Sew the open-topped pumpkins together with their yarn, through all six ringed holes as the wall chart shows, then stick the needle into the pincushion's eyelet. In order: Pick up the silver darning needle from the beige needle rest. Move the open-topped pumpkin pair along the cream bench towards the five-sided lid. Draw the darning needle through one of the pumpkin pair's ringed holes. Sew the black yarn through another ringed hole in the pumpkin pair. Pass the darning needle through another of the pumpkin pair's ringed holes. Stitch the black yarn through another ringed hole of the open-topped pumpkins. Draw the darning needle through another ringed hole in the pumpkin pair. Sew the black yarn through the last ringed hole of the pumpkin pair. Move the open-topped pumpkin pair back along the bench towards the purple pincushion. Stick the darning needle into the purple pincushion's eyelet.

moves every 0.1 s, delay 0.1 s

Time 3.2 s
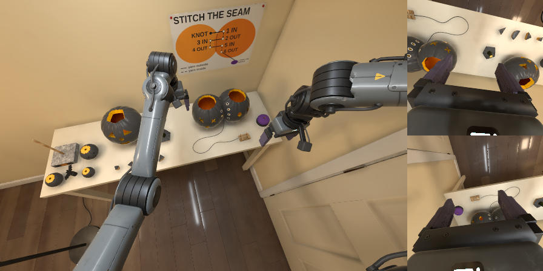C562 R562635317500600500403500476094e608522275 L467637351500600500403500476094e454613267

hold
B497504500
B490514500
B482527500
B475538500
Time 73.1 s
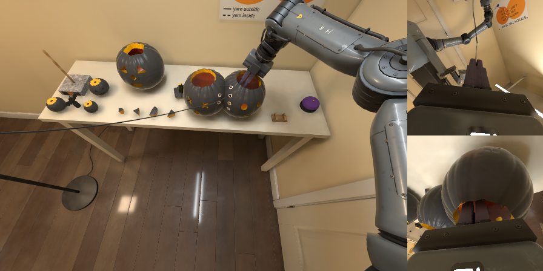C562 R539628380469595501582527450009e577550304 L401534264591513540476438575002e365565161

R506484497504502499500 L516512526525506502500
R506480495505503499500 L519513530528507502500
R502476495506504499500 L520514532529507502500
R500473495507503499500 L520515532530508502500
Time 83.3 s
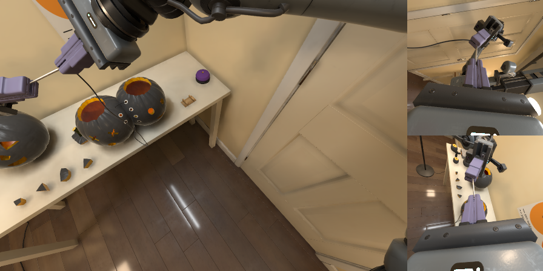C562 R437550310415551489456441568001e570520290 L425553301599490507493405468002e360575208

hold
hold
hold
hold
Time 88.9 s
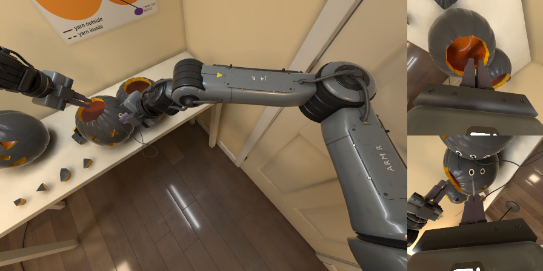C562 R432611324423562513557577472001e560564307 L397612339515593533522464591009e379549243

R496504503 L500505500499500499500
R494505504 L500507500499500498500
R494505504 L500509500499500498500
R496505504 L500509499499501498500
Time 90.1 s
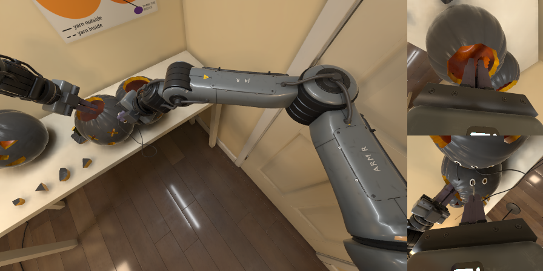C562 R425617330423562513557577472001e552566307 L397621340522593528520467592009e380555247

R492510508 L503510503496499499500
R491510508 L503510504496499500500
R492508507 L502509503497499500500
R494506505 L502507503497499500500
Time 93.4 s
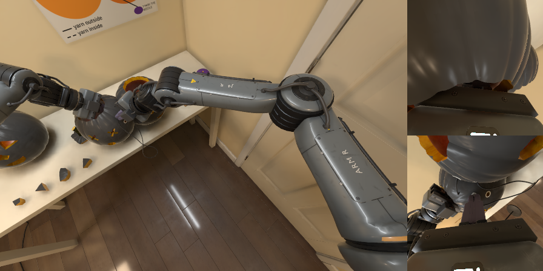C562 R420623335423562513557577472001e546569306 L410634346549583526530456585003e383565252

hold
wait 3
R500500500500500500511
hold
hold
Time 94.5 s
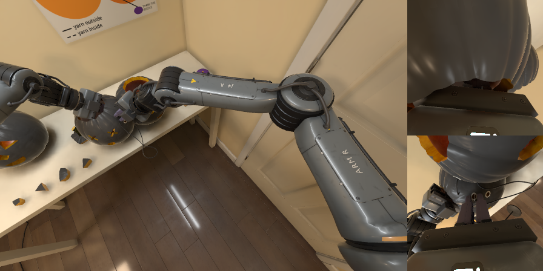C562 R420623335423562513557577472011e546569306 L410634346549583526530456585002e383565252

hold
hold
L499501501500499501500
L498501501
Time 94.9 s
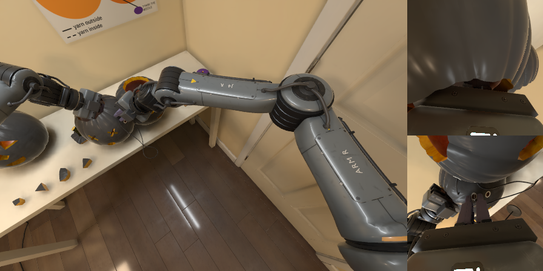C562 R420623335423562513557577472011e546569306 L410634346548584526529457585002e383565252

L496501502501499501500
L495502503502498502500
R499500500 L492503503502497503500
L490504504502497505500
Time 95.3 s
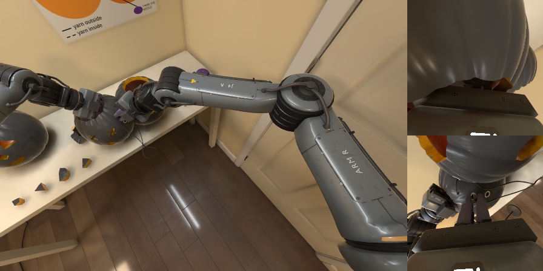C562 R420623335423562513557577472011e545569306 L410634347547584528529455585002e382565252

L489505505502496506500
L488505504501495507500
L487506503500494508500
R500498499 L487506502499493508500
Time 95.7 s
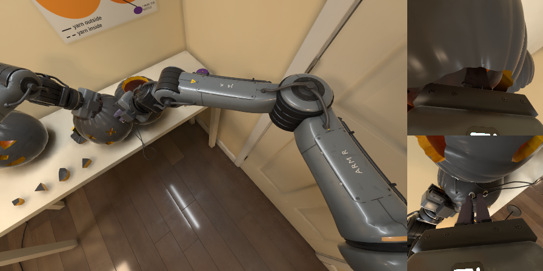C562 R420623335423562513557577472011e545570306 L406635348538587531528457586000e382564251

R503496497 L491503500498494506500
R505495497 L496501499498495504500
R503497498
hold
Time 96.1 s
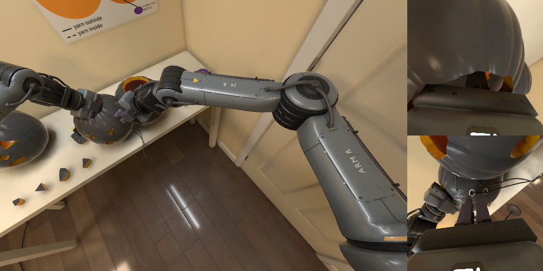C562 R421622334423562513557577472011e547569306 L403636348531590531524461589000e382564251

hold
R500500500 L500500500
hold
hold
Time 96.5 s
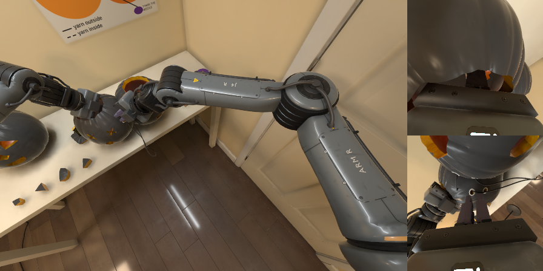C562 R421622334423562513557577472011e547569306 L403636348531590531524461589000e382564251

hold
hold
hold
hold
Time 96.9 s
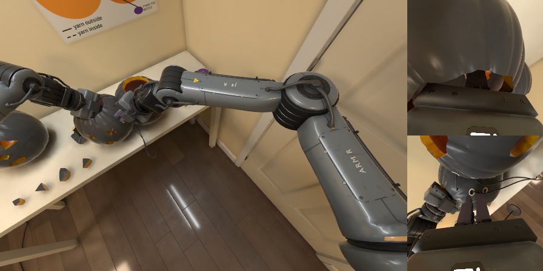C562 R421622334423562513557577472011e547569306 L403636348531590531524461589000e382564251

hold
hold
hold
hold
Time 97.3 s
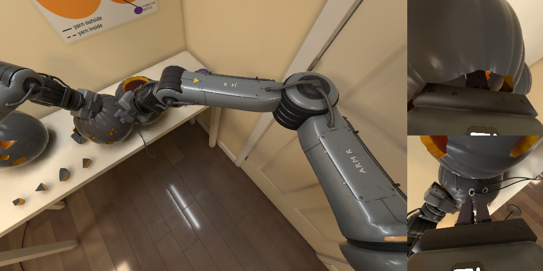C562 R421622334423562513557577472011e547569306 L403636348531590531524461589000e382564251

hold
hold
hold
hold
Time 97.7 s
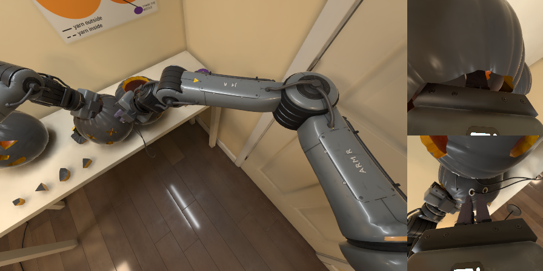C562 R421622334423562513557577472011e547569306 L403636348531590531524461589000e382564251

hold
R503498499 L500499499499500499500
R506495499 L500498498497501499500
R510493499503499500500 L499496498495500500500
R512493498506498500500 L497495497493499501500
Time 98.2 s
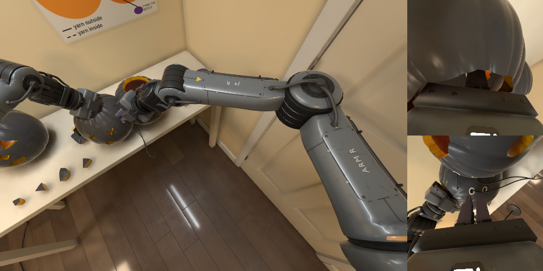C562 R424620333423562514557578474011e550568307 L403635347532591527524464590000e384562253

R511498498513496499500 L494495496491497502500
R507504498520493499500 L491495496491496504510
R504509499526491499500 L491493496493496504500
R503511499529491499500 L492491495495497504500
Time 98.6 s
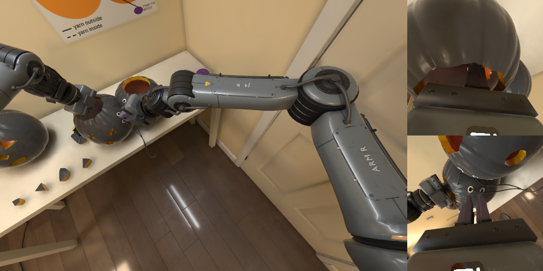C562 R427621333422557524559580503011e555566307 L400633345526595518520477595000e391559259

R502511499530491500500e506499500 L493490494499498503500
R502511499530490500500 L496489495502500501500
R502511498529490499500 L497491496503501501500
R502511498529490499500 L499494498
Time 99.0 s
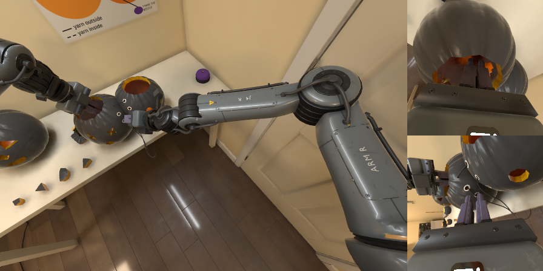C562 R428626332418544535557568546011e557567307 L398628343523595519520476595010e388556256

R502511498530490499500e497504500 L499497499501500500500
R502511497530491500500e494504500
R502510497530490500500e497513501
R502510496530490499500e503528501
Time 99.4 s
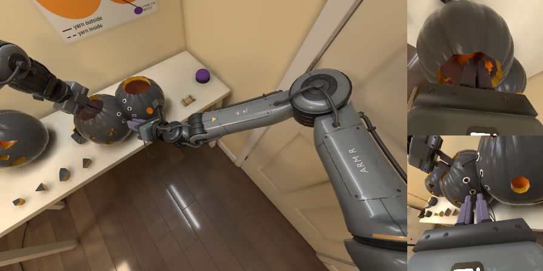C562 R429630331412528539548538579011e555570307 L397628343523595520520475595010e387556255

R502509497529491500500e504532500
R502509497526492500500e506530498
R501506498519494500500e505526498
R500504499512496500500e505519498
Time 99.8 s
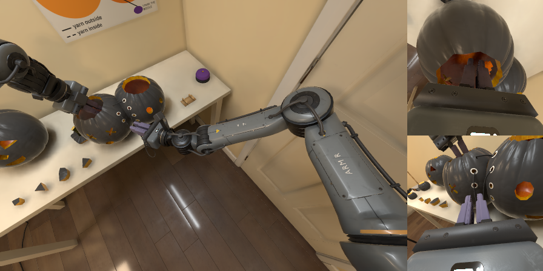C562 R430634330408515537538507592011e557580307 L397627343523595520520475595010e387556255

Re503511499
hold
R500500500
hold
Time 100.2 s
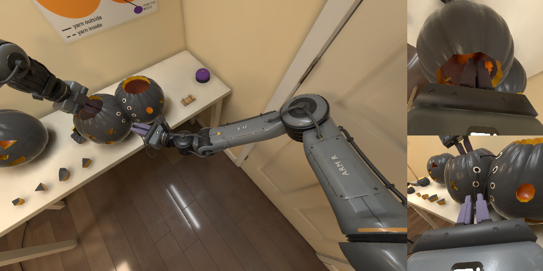C562 R430634330407512536536500593011e558585307 L397627343523595520520475595010e387556255

hold
R497500501
R494500502501500500500
R491501504
R489501505
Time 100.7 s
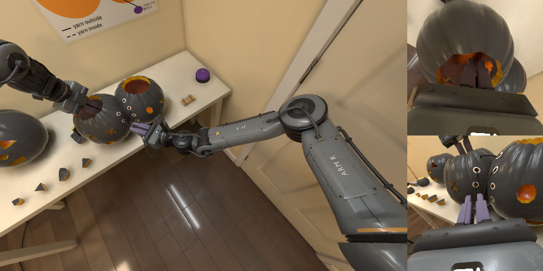C562 R428634330407512536536500593011e556585306 L397627343523595520520475595010e387556255

R489501505
R491502504
R494502502
R496501501
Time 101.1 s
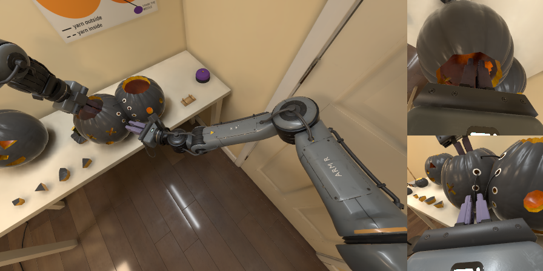C562 R424635332407512536536500593011e552587306 L397627343523595520520475595010e387556255

hold
hold
R500499501500500500488
hold
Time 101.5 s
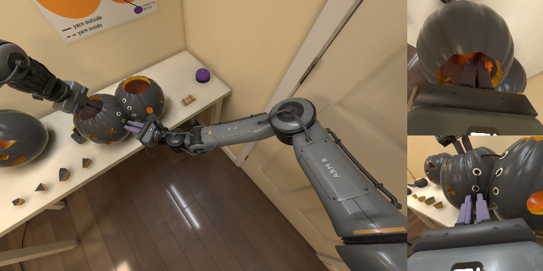C562 R423635332407512536536500593011e552587306 L397627343523595520520475595010e387556255

R500500500
hold
hold
hold
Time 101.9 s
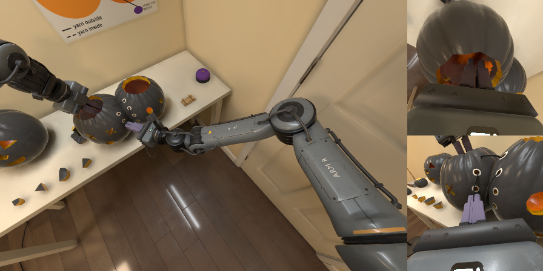C562 R423635332407512536536500593001e552587306 L397627343523595520520475595010e387556255

hold
hold
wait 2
R501497499500500499500
R502494498499501498500
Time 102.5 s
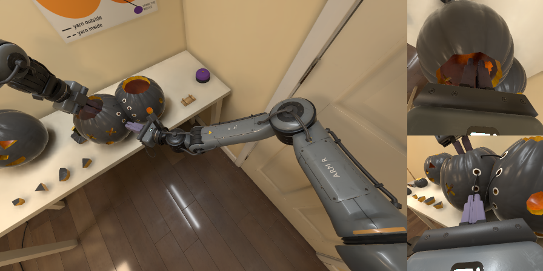C562 R423635332407513536536499593001e552586306 L397627343523595520520475595010e387556255

R503490497499502497500
R504487495498502496500
R504484494498503495500
R504483494498503494500
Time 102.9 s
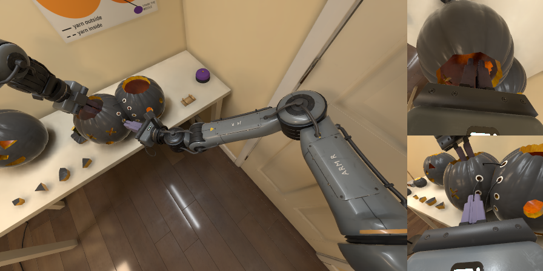C562 R425629330410519539539500592001e555580307 L397627343523595520520475595010e387556255

R503483495497503493500
R502484497496503492500
R499484501495503491500
R496484503495503490500
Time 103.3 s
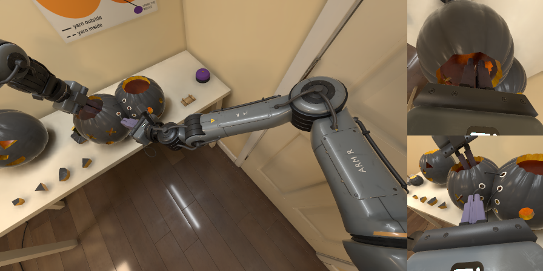C562 R425622329415532541543500590001e556570308 L397627343523595520520475595010e387556255

R496485504495503489500
R497486504494504489500
R499487502495503491500e489477496
R501489499497502494500e493483497
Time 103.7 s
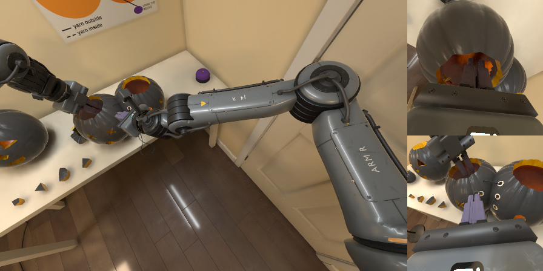C562 R424615330422547542548500588001e552561306 L397627343523595520520475595010e387556255

R503492496499501496500
R505493494 L501500500
R506492494
R506493494
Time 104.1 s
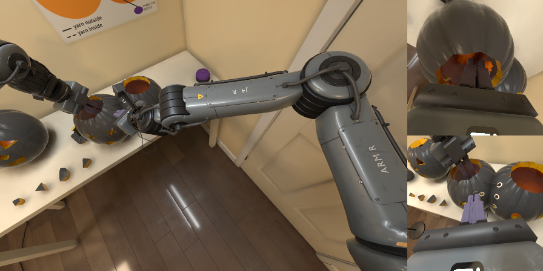C562 R426612328424550542548499587001e552557306 L398627343523595520520475595010e387556255

R505493493
R505493493
R505493494
R505493494
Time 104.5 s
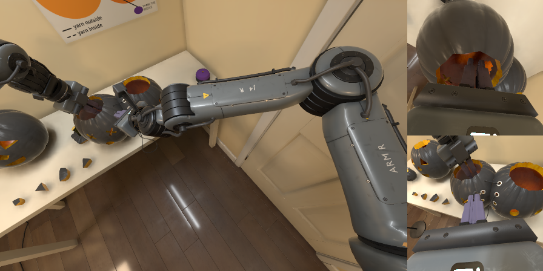C562 R428609325424550542548499587001e555555306 L398627343523595520520475595010e387556255

R504495496
R503497497
hold
hold
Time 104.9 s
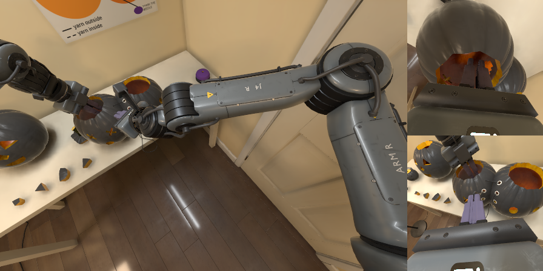C562 R430607324424550542548499587001e556554306 L398627343523595520520475595010e387556255

hold
hold
hold
hold
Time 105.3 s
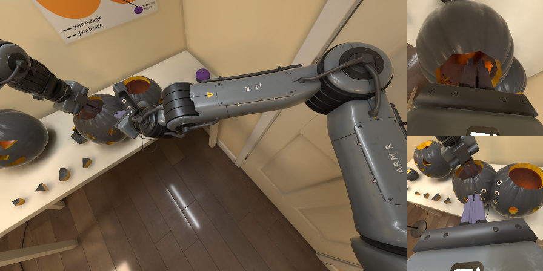C562 R430607324424550542548499587001e556554306 L398627343523595520520475595010e387556255

hold
hold
hold
hold
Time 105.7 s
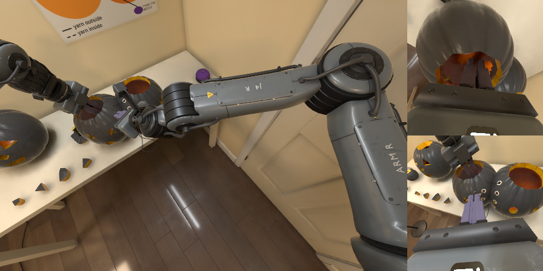C562 R430607324424550542548499587001e556554306 L398627343523595520520475595010e387556255

hold
hold
R501502499500500502500
R502504498501500504500
R503507497503499505500
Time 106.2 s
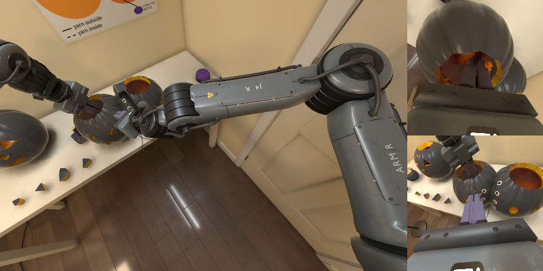C562 R430607324424549542548500587001e556555306 L398627343523595520520475595010e387556255

R504509496505498507500
R505510497505499509500
R505511497505499510500
R504512497505499510500
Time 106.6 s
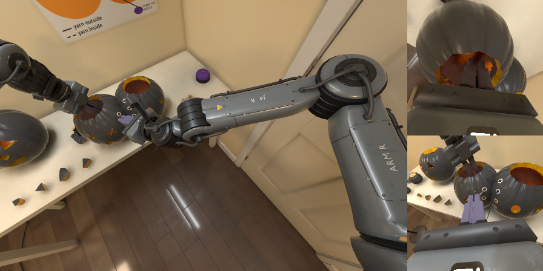C562 R432612322418536544547500588001e562563307 L398627343523595520520475595010e387556255

R503512498505499509500
R503511499504499509500
R503510500504499508500e500515501
R502507500503499505500
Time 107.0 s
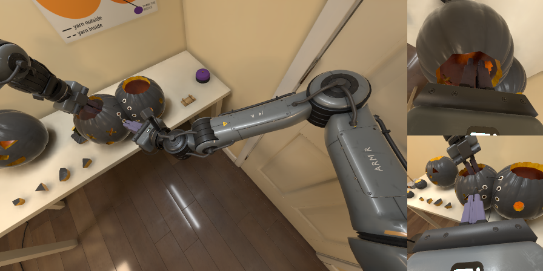C562 R434617322413522545546500589001e564571308 L398627343523595520520475595010e387556255

R501503500502500503500
R500502500501500502500
R500501500
hold
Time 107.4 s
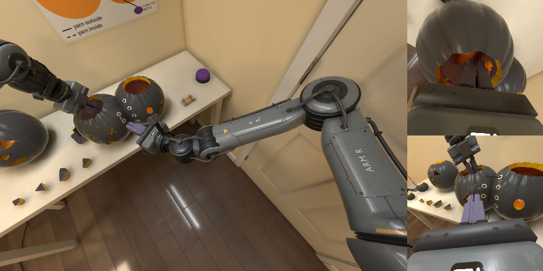C562 R434619321412517545546499589001e563573308 L398627343523595520520475595010e387556255

hold
hold
hold
hold
R500500500500500500517
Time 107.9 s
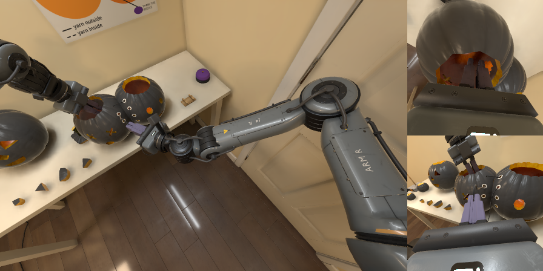C562 R434618322412517545545499589001e564573308 L398627343523595520520475595010e387556255

hold
hold
hold
hold
